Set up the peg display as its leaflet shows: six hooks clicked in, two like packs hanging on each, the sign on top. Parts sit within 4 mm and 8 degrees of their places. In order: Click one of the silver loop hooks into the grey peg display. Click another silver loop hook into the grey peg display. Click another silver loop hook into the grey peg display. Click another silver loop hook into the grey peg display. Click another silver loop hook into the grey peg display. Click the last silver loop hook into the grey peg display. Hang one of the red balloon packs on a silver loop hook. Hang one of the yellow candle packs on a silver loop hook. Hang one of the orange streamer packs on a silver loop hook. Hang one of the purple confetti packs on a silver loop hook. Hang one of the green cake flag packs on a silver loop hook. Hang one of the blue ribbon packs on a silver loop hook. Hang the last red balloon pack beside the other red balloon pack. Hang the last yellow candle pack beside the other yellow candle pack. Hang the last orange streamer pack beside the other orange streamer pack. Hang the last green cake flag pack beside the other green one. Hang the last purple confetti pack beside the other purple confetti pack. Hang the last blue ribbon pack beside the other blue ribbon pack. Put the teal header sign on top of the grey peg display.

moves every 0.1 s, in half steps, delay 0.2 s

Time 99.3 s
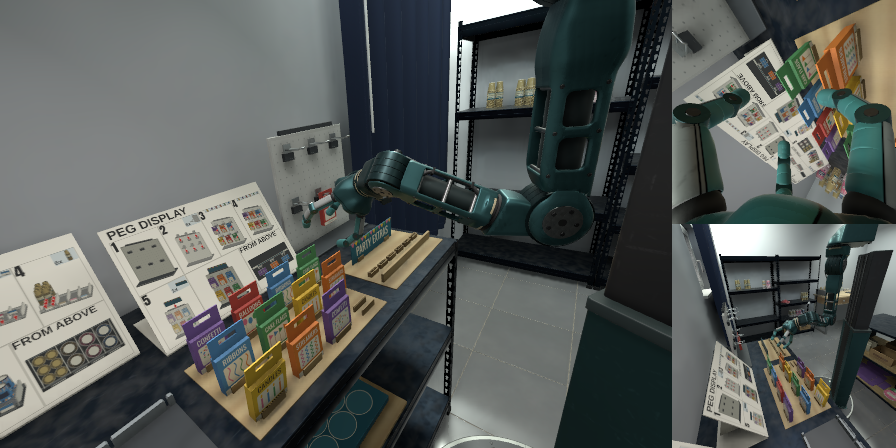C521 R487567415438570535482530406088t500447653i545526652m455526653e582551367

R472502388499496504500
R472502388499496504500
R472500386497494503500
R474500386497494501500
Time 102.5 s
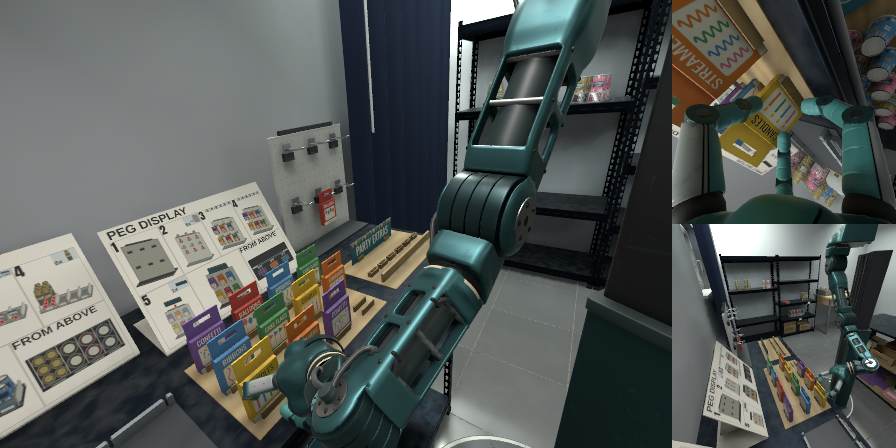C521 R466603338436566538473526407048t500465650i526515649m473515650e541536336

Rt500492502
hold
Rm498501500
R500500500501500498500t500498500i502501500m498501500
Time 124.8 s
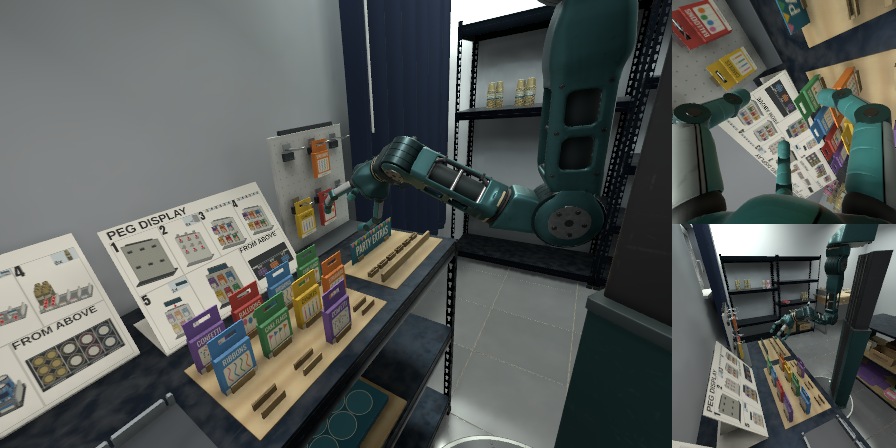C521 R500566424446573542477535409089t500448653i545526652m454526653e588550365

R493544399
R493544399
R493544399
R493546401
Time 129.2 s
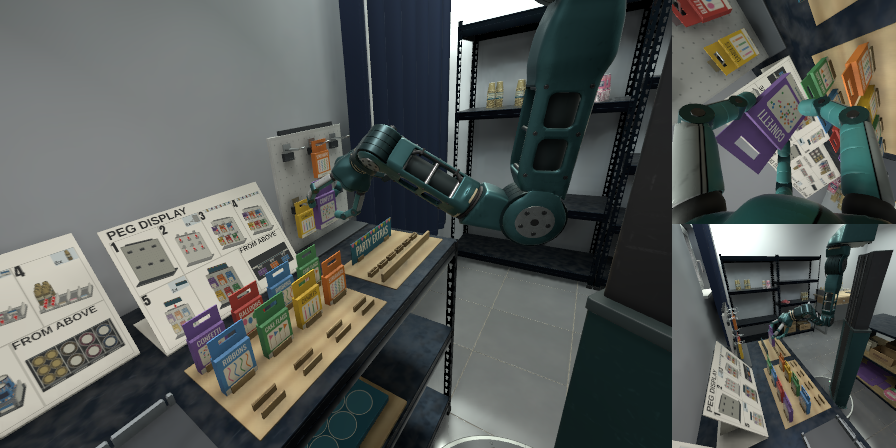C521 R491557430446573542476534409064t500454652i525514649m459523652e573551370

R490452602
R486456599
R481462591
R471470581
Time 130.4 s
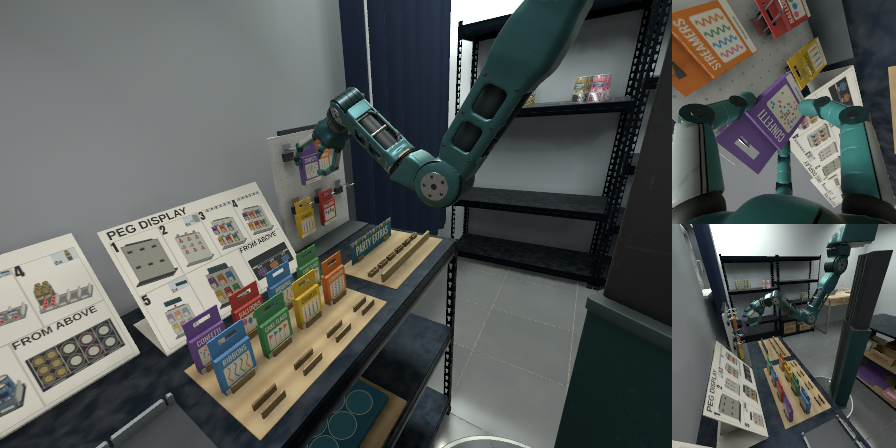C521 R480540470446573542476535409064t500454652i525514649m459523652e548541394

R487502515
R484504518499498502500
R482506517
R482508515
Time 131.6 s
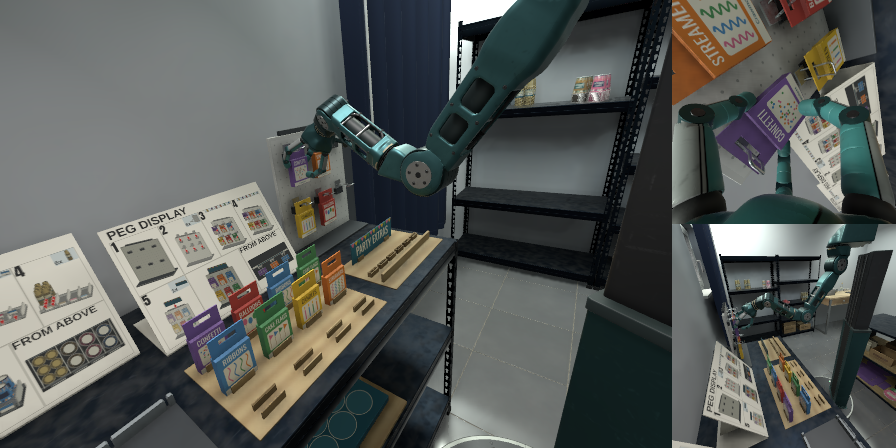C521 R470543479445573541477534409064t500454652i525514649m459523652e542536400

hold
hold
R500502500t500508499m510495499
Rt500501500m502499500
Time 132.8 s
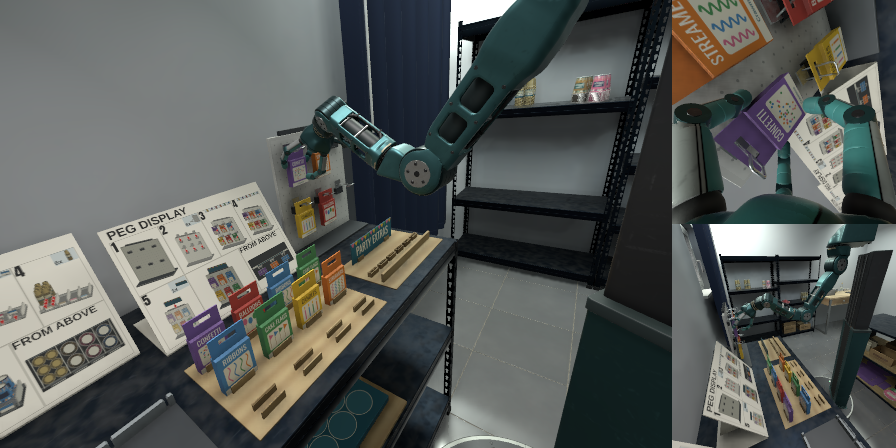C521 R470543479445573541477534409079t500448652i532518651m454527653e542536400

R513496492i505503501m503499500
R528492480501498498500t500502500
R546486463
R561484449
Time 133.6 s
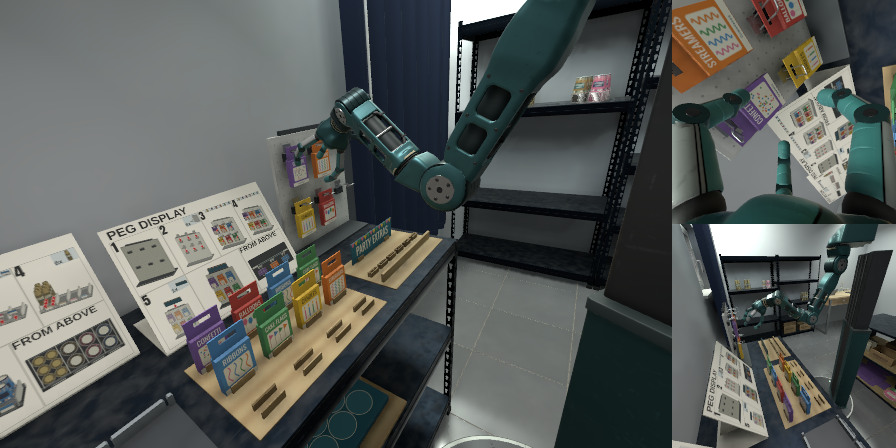C521 R482541465445573541478535409089t500447652i545526653m454526653e550542392

R484522394499500497500
R480524394497500497500
R478524394497500497500
R478524394497500497500
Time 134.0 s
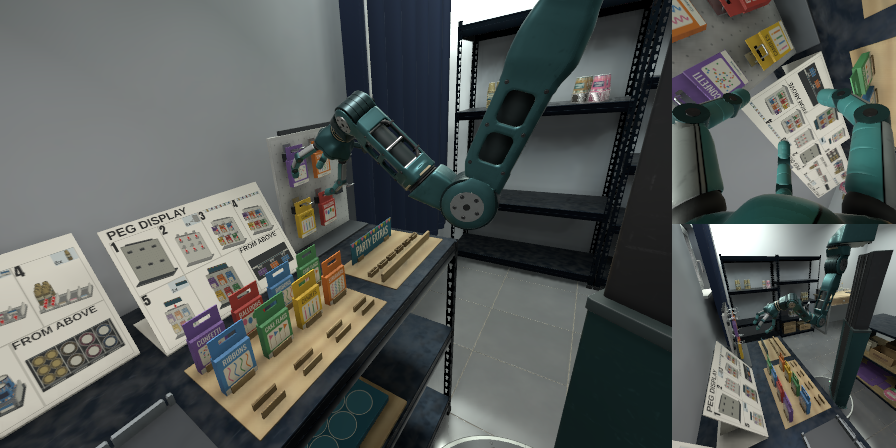C521 R481545440447574540478534409089t500447652i545526653m454526653e556547378

R478524394
R477524396497500497500
R477524396
R476524395497500497500
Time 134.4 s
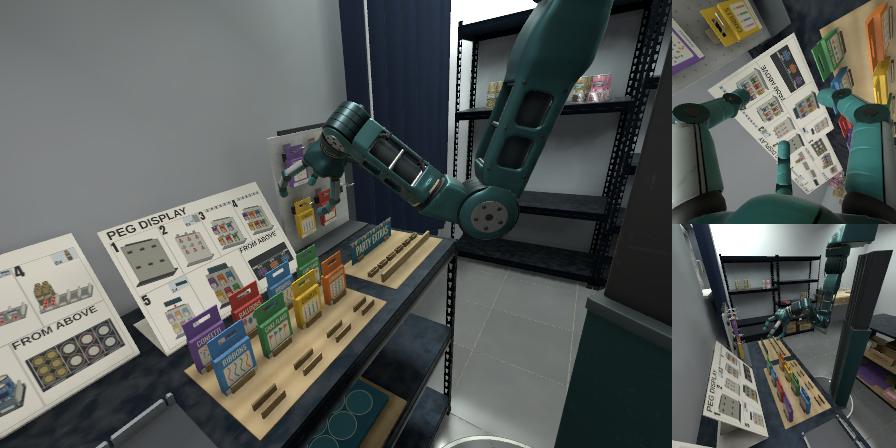C521 R477549420448575540478533408089t500447652i545526653m454526653e557548372

R477524396
R478524394497500497500
R478524394
R477524396497500497500
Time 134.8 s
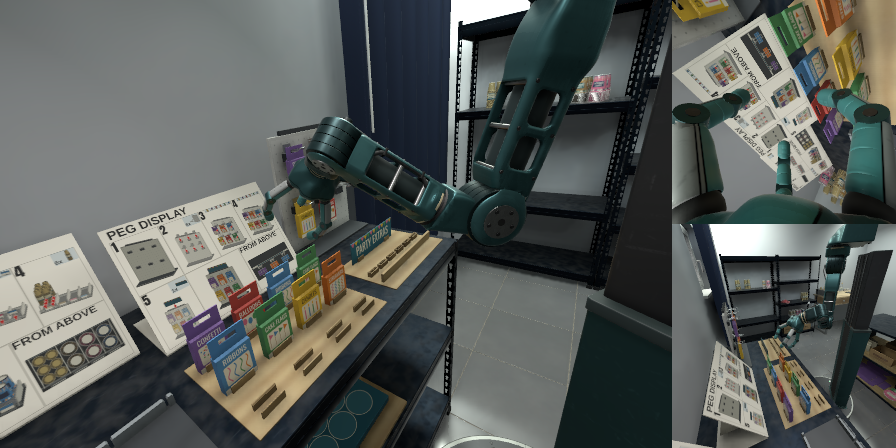C521 R473554398450577540478533408089t500447652i545526653m454526653e556548366

R478524400
R481526410497498497500
R488528435
R493530464496500499500
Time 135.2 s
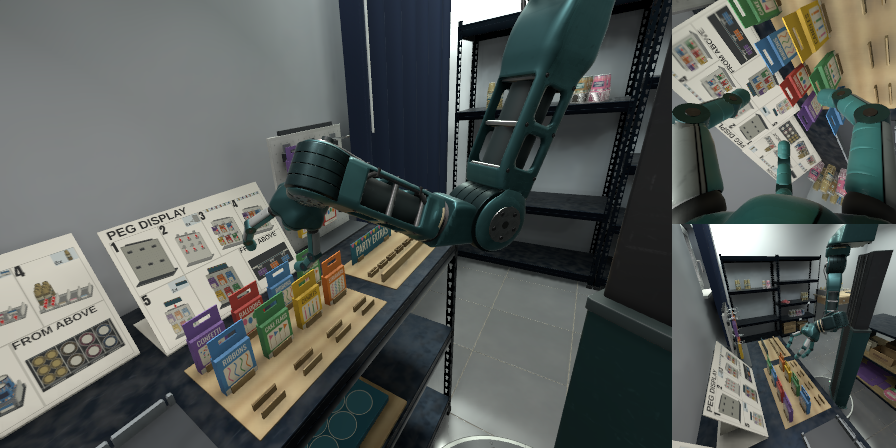C521 R468560376451578539478532408089t500447652i545526653m454526653e551546359

R497520484
R499508496
hold
hold
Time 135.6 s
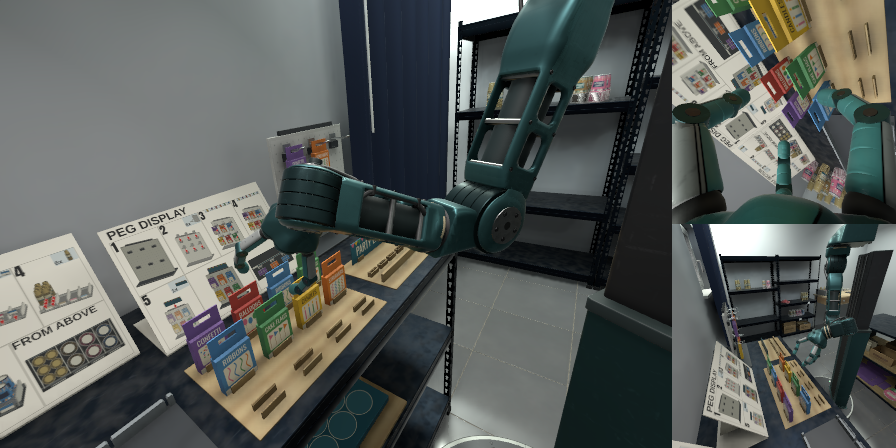C521 R467565369451579538478531407089t500447652i545526653m454526653e549545355

hold
R499506502e500508500
R499520502e500520500
R500536500e502534501
R500548500e502542501
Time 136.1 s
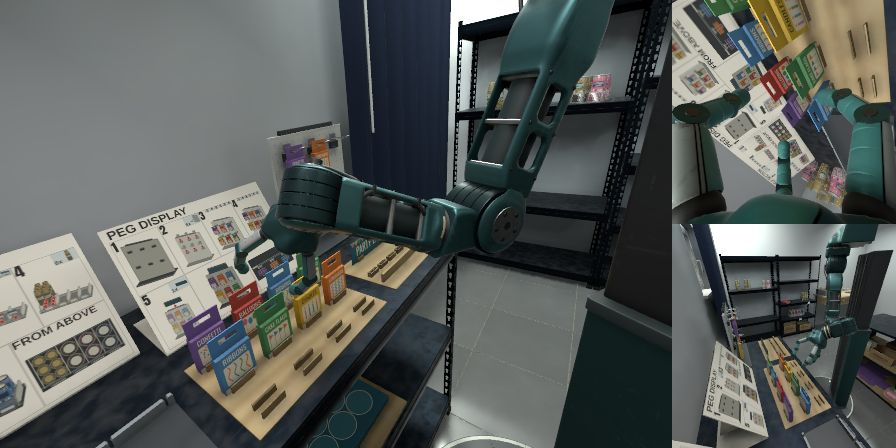C521 R466565369451579537479531407089t500447652i545526653m454526653e549545355

R500554500e504546501
R500548500e502544501
R500544500e502542501
R500540500e500542500
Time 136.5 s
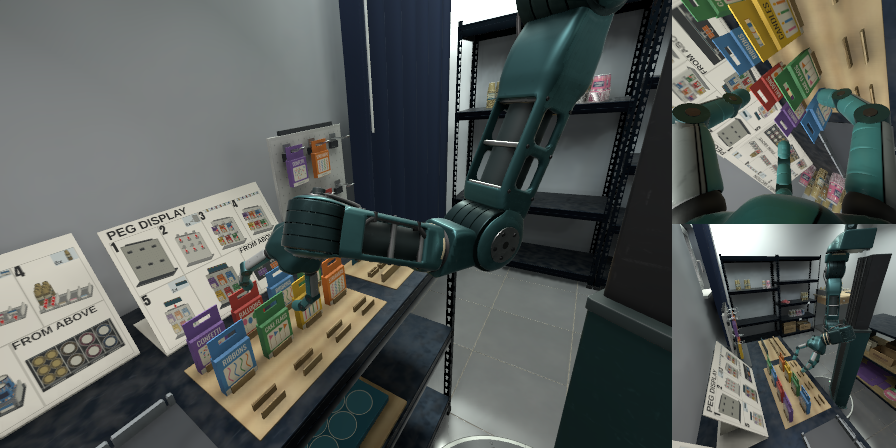C521 R466575369451579537479531407089t500447652i545526653m454526653e549553355

R500542500e500544500
R500540500e500544500
R500538500e500544500
R500528500e498540499
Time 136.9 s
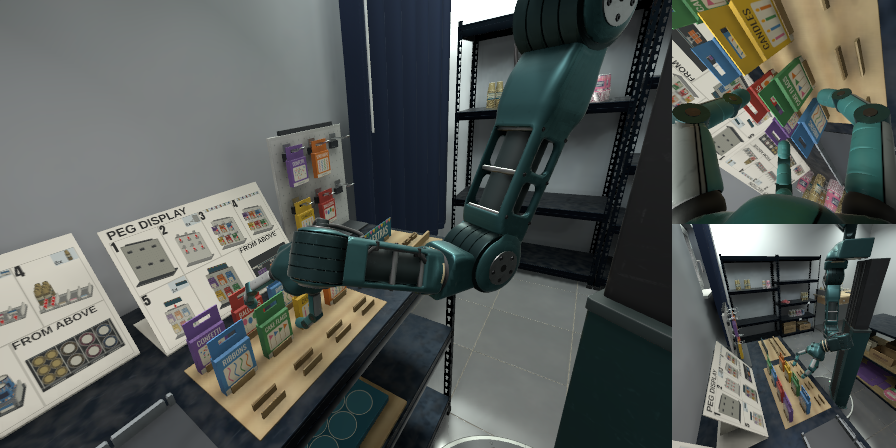C521 R466584369451579537479531407089t500447652i545526653m454526653e549562355

hold
hold
hold
hold
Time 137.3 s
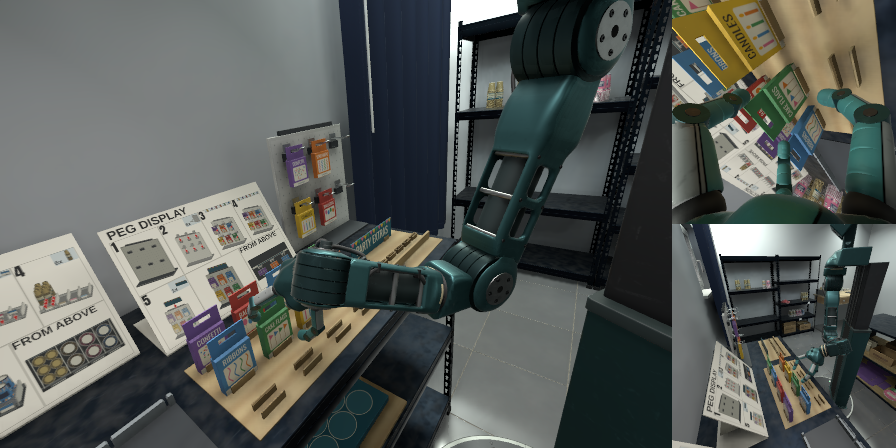C521 R466589369451579537479531407089t500447652i545526653m454526653e549570355

hold
R494518504
R487536508502500501500
R484546511
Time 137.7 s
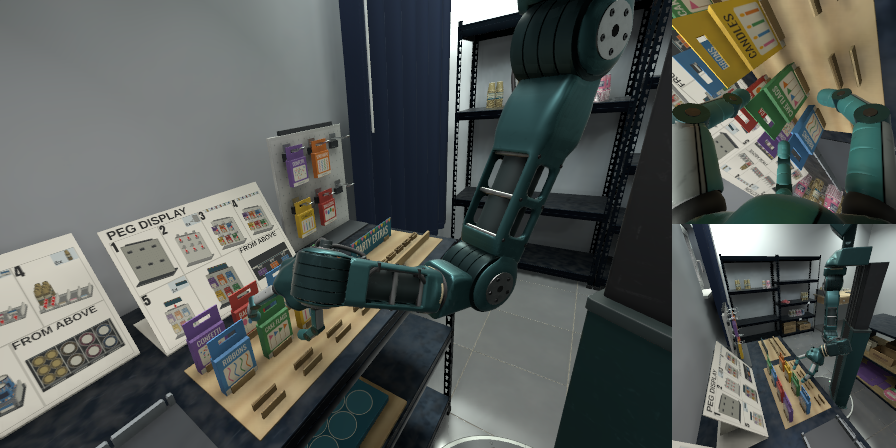C521 R466590369451579537479531407089t500447652i545526653m454526653e549570355

R486546510t500503500i498499500m502499500
R489540509t500508500i493496500m507496500
R492530506t500501500i499499500m501499500
R497516503t500505499i494496499m506496499
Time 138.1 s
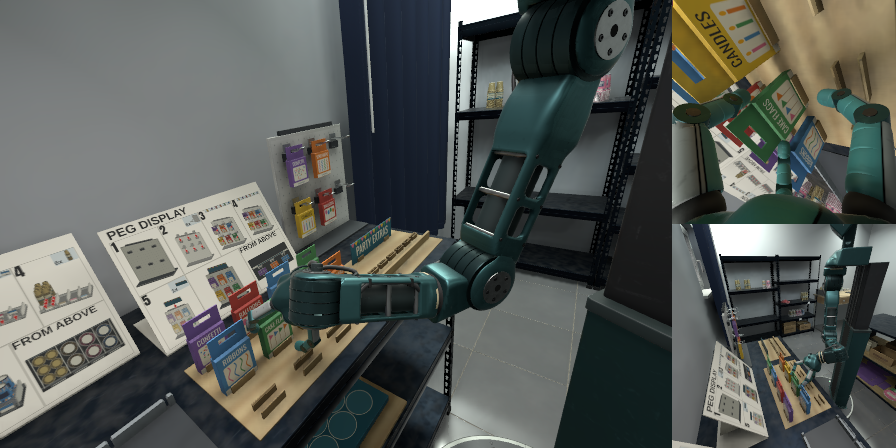C521 R463600371451579538479532408083t500451652i543525653m456525653e548570356

Rt500508499i490494498m511494498
Rt500512498i486492497m515491497
hold
Rt500514498i491495498m517490497
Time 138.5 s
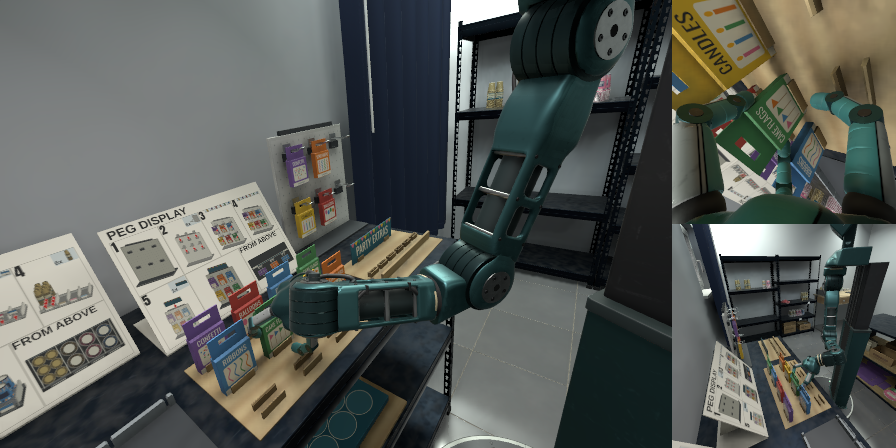C521 R462602372451578538479532408072t500453652i533519651m459524652e548570356

hold
R500498500
R500482500
R500460500
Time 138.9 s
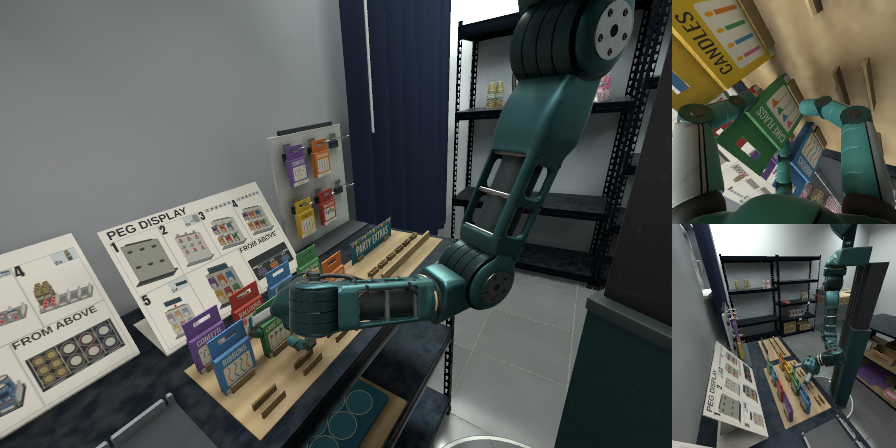C521 R462602372451578538479532408065t500454652i525514649m460523652e548570356

R500432500
R500412500
R500396500
R503392505
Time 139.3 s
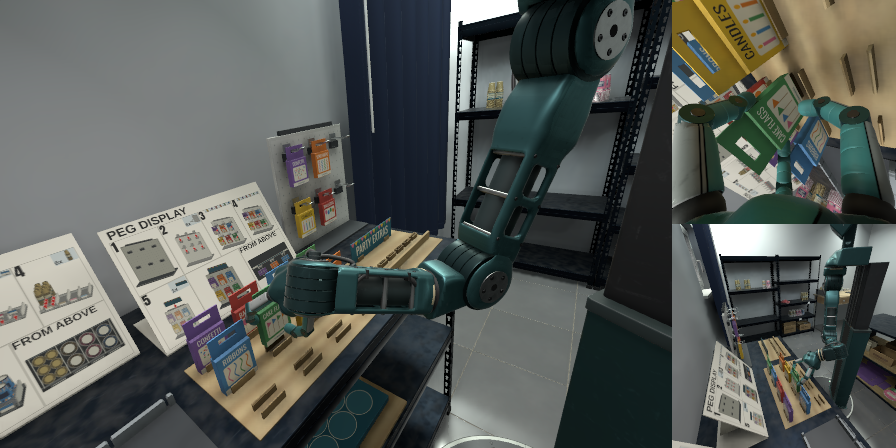C521 R463592372451579538479531407064t500454652i524514649m460523652e547569356

R511402529
R524420556
R536450581
R544480597
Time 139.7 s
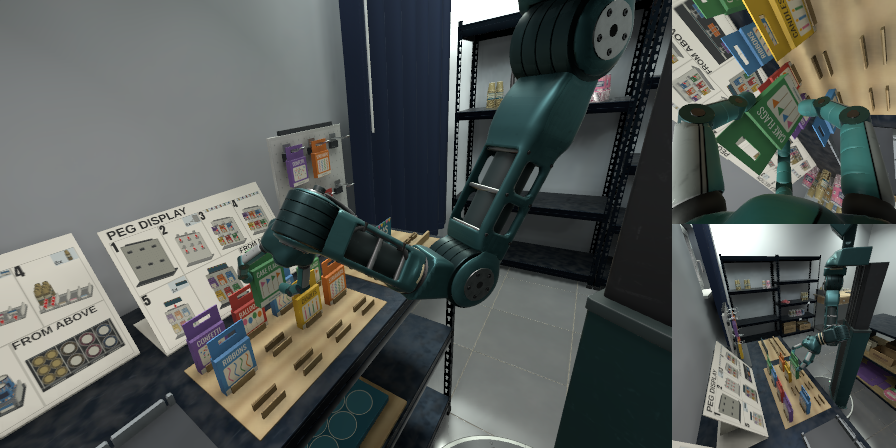C521 R464570376451579538479531407064t500454652i524514649m460523652e542566355

R546496604
R546498604
R546500604
R546500604
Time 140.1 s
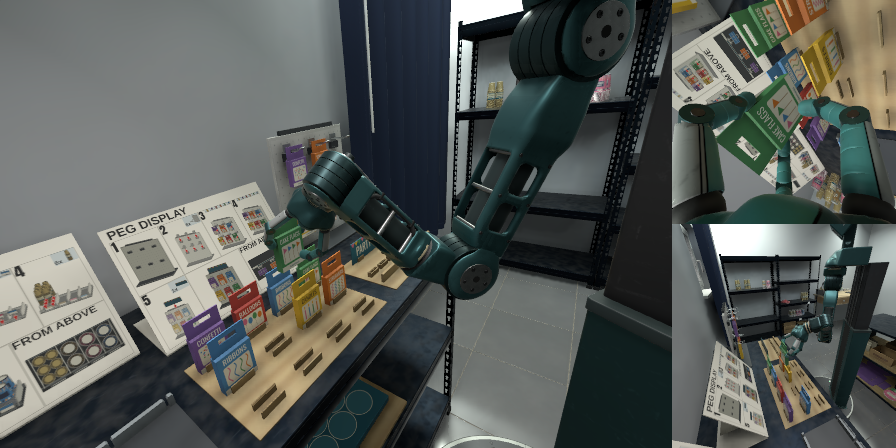C521 R473566396451579537479531407064t500454652i524514649m460523652e546569362

R546500604
R546498604
R546500604
R548500604
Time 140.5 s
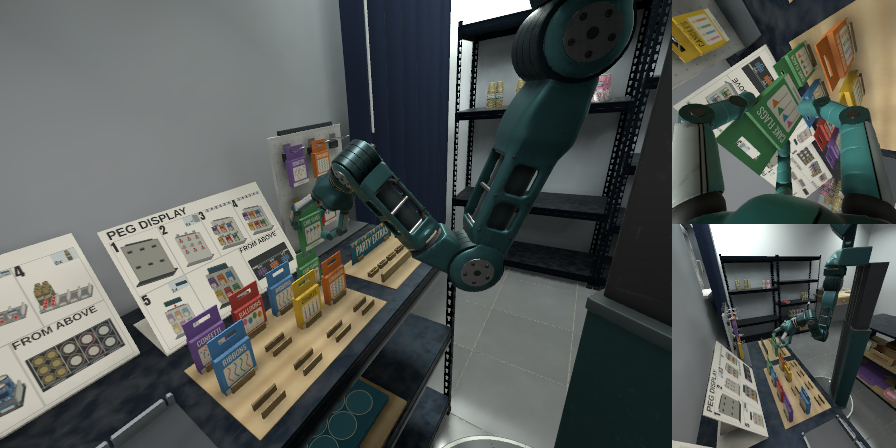C521 R483566418451579537479531407064t500454652i524514649m460523652e553572371

R546500604
R546498604
R546498604
R546500604
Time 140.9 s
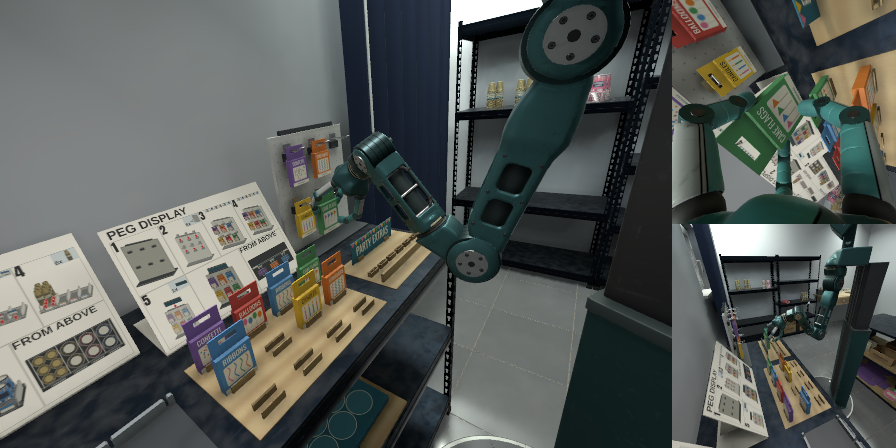C521 R493566440451579537479531407064t500454652i524514649m460523652e557573378

R546500604
R546498604
R546498604
R546500604
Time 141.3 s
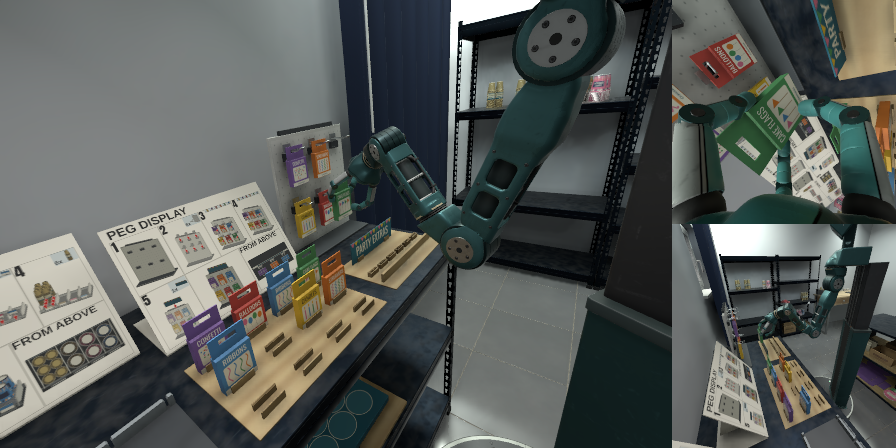C521 R502566462451579537479531407064t500454652i524514649m460523652e559571387

R546500604
R546498604
R546498604
R543504605
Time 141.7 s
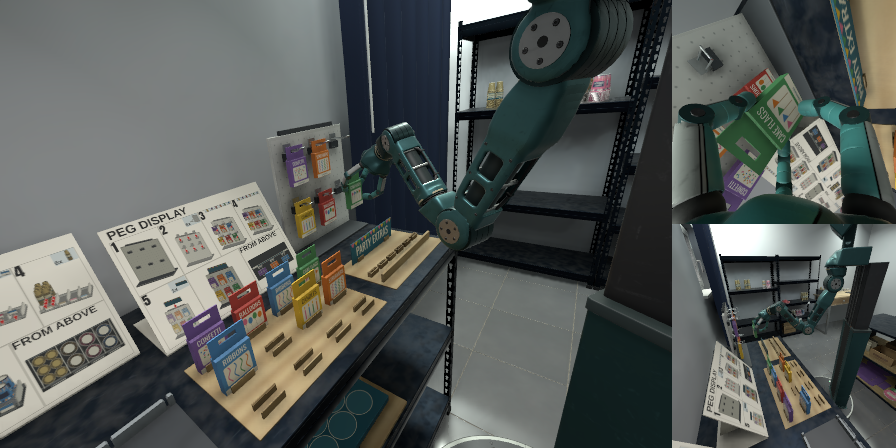C521 R512566484451579537479531407064t500454652i524514649m460523652e561568399

R531520599500502500500
R514538587
R492556563
R474566540
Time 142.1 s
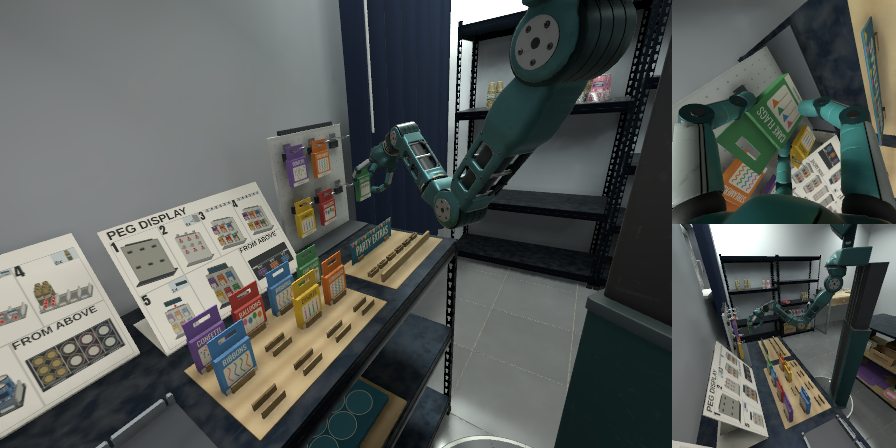C521 R520568505451579537479530407064t500454652i524514649m460523652e563562412

R469562524
R475546513
R485526506
hold
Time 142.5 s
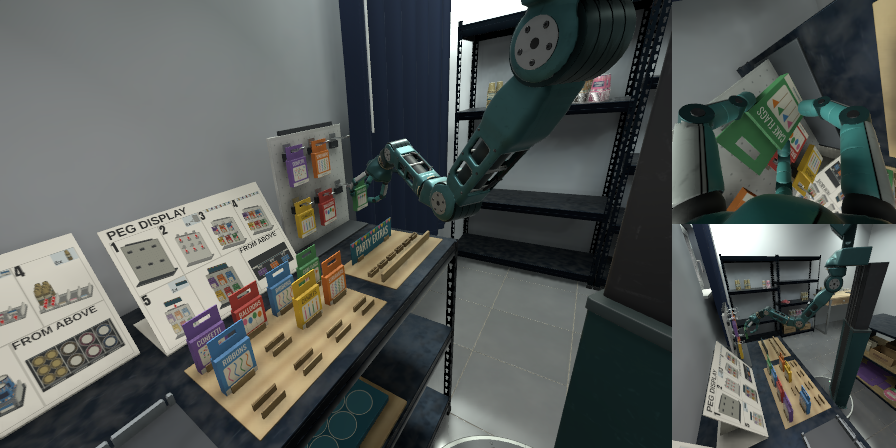C521 R516581514451579537478530407064t500454652i524514649m460523652e562559416

hold
hold
R490500505502498501500
R479500512m517492497
R476502515502498501500m517492497
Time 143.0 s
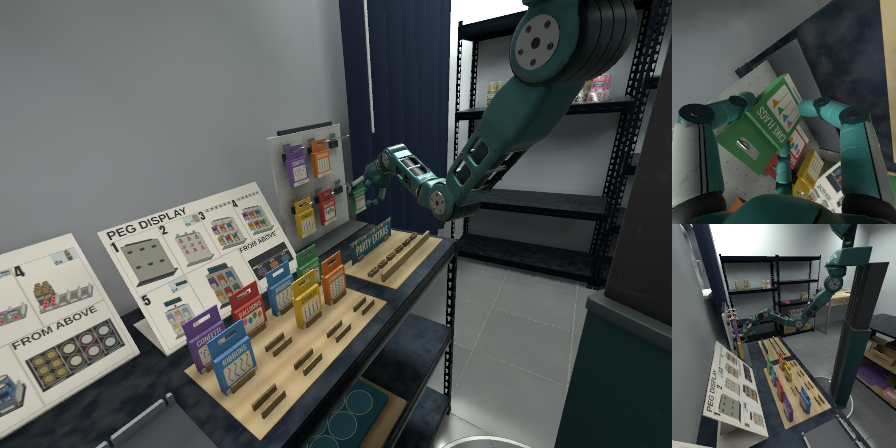C521 R515583515451579538478531407064t500454652i524514649m460523652e561559416

R480506515m517492497
R482508515m517492497
R482506515m517492497
R478504516m517492497
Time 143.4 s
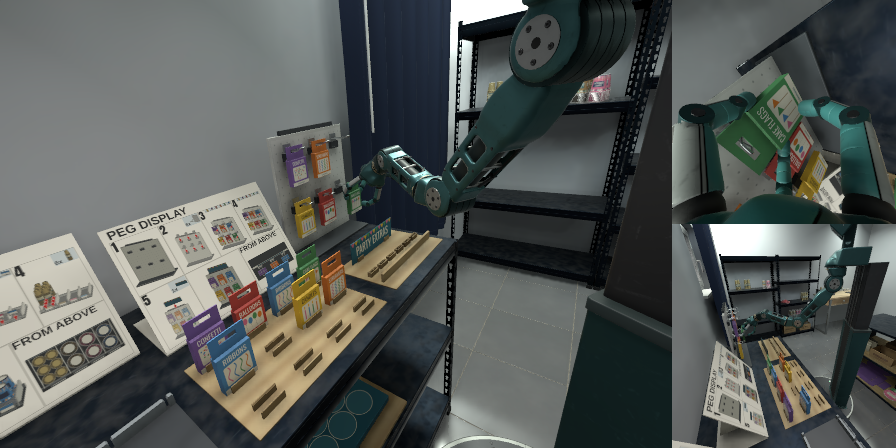C521 R510584518451578538479532407064t500454652i524514649m459523652e558555419

R475502519m517492496
R475502517m517492496
R481502513m517492497
R491502508m517492497
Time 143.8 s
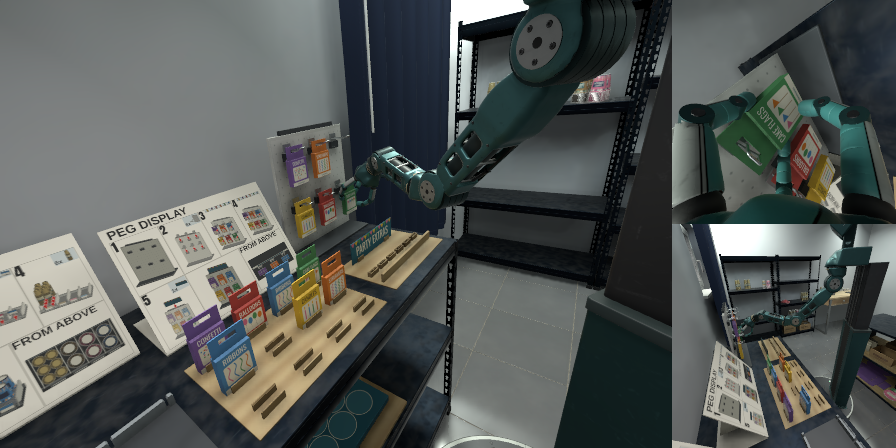C521 R506585522450578538479532407064t500454652i524514649m459523652e555551423

Rm517492497
Rm517492497
Rm517492497
Rt500509499m513494498
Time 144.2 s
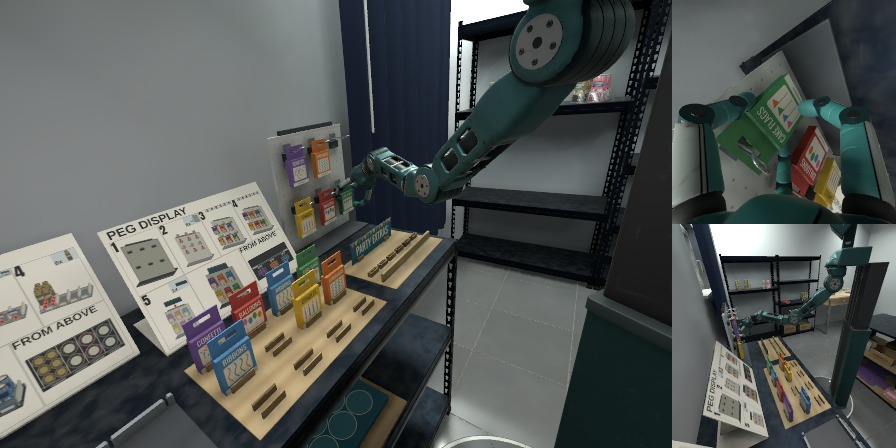C521 R504585523450578538479532407064t500454652i524514649m459523652e555550424

Rt500503500m505498500
R500502500t500499500m499500500
Rt500499500i501501500m499501500
Rt500499500i502501500m499501500
Rt500498500i503502500m499501500
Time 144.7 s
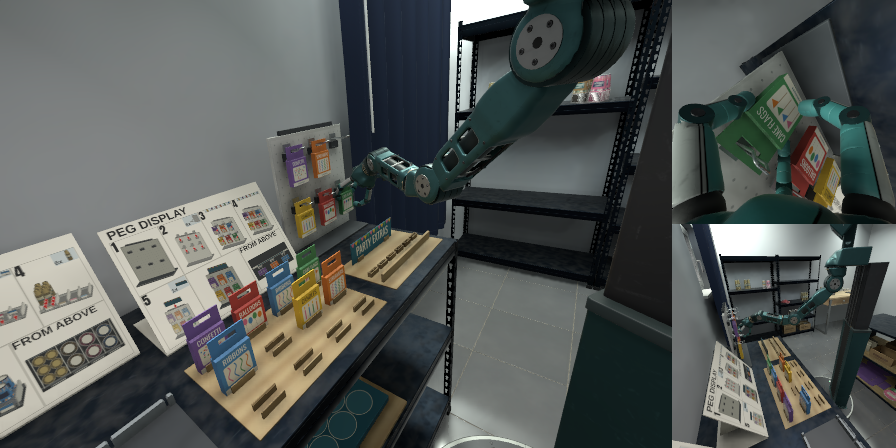C521 R504585523451578538479532408066t500453652i524514649m458524653e555550424

Rt500495500i508504501m496502500
Rt500492500i515509503m494504500
Rt500495500i516509503m496503500
Rt500500499i512507502m499500500
